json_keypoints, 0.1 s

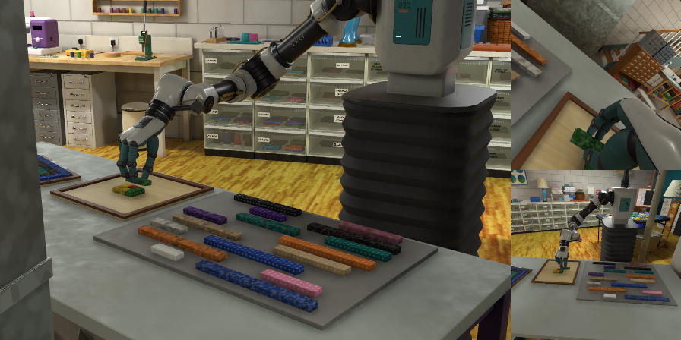R 465 -493 901, 14 -2 -99, 98 -16 14, 18, tips 15 30 124, 24 62 125, 6 63 125, -10 43 57, -22 42 52. Base. Camera 1543 470 1316, -82 -50 -27, -52 86 0
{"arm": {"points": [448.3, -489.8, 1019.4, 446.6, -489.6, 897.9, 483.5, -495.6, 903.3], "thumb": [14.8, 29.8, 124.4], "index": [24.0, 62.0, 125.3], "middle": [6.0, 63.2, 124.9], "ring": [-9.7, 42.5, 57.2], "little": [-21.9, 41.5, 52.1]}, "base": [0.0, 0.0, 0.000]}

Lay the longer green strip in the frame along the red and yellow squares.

{"arm": {"points": [409.2, -515.2, 1015.4, 417.7, -516.8, 895.2, 439.9, -520.3, 899.0], "thumb": [15.9, 37.7, 122.4], "index": [23.4, 57.5, 124.5], "middle": [5.7, 60.5, 123.8], "ring": [-9.8, 42.7, 57.2], "little": [-21.6, 41.5, 52.0]}}
